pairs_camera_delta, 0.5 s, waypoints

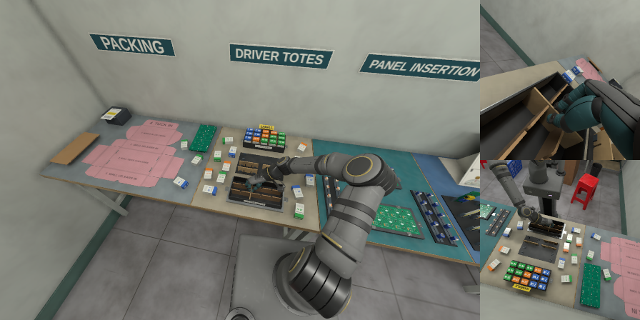R 54 144 806, -18 67 72, -98 -14 -11, 0, tips 16 33 104, 18 44 106, 5 43 105. Base. Camera 753, 0 -62 -78

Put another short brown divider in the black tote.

position x=+0 y=-6 z=-8 rotation rx=+0.0 ry=+0.7 rz=+0.8 grip=+12 thumb thumb_x=-1 thumb_y=-9 thumb_z=-1 index index_x=+0 index_y=+10 index_z=-2 middle middle_x=+1 middle_y=+9 middle_z=+0
